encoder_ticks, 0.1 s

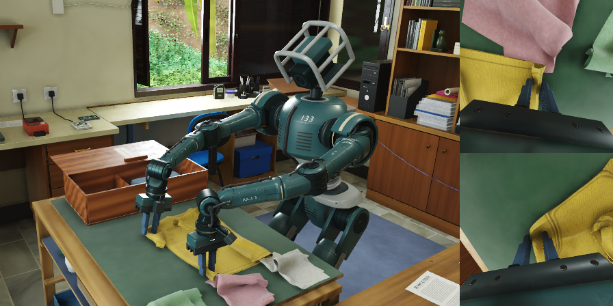R joints 82 0 -92 31 81 -72 -58, 663 -78 34, 19 -1 -98, -98 1 -19, 23. L joints 82 20 -93 44 89 -81 -66, 623 210 29, 0 0 -100, 100 -1 0, 19. Torso joints 343. Base. Camera 1245 1151 764, -56 -76 -32, -81 58 3
2976,2051,1003,2396,2968,1224,1393,23,2981,2271,991,2549,3055,1130,1302,19,343,0,0,2048

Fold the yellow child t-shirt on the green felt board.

2976,2051,1003,2396,2968,1224,1393,13,2981,2271,991,2549,3055,1130,1302,12,343,0,0,2048
